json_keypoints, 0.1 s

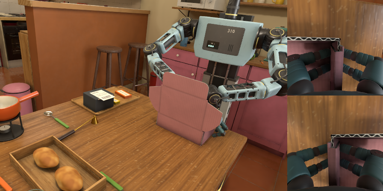R 403 -111 5, -29 -10 -95, 8 99 -12, 15, tips 19 -16 109, 19 15 109, -19 15 109, -19 -16 109. L 422 126 5, -27 14 -95, 7 99 13, 14, tips 19 16 109, 19 -14 108, -19 -15 109, -19 16 109. Base. Camera 1305 266 521, -79 -47 -39, -55 83 10
{"right": {"points": [437.9, -98.9, 119.6, 401.9, -127.7, 7.4, 404.6, -93.4, 3.1], "thumb": [18.6, -16.1, 108.7], "index": [18.6, 14.7, 108.9], "middle": [-18.6, 15.5, 109.1], "ring": [-18.6, -16.1, 109.4]}, "left": {"points": [454.5, 108.9, 119.5, 423.5, 142.5, 7.3, 421.3, 108.8, 2.9], "thumb": [18.6, 15.9, 108.7], "index": [18.6, -14.4, 108.4], "middle": [-18.6, -14.9, 108.8], "ring": [-18.6, 16.2, 108.8]}, "base": [0.0, 0.0, 0.000]}

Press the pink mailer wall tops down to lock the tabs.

{"right": {"points": [438.1, -100.2, 105.7, 398.3, -131.4, -4.6, 400.8, -96.3, -9.7], "thumb": [18.6, -15.9, 108.6], "index": [18.6, 15.8, 108.9], "middle": [-18.6, 9.5, 105.3], "ring": [-18.6, -15.8, 109.3]}, "left": {"points": [454.7, 110.6, 105.9, 420.5, 146.9, -4.7, 418.0, 111.8, -9.7], "thumb": [18.6, 15.7, 108.6], "index": [18.6, -15.8, 108.9], "middle": [-18.6, -9.9, 105.8], "ring": [-18.6, 16.3, 108.7]}, "base": [-0.2, -0.2, 0.000]}
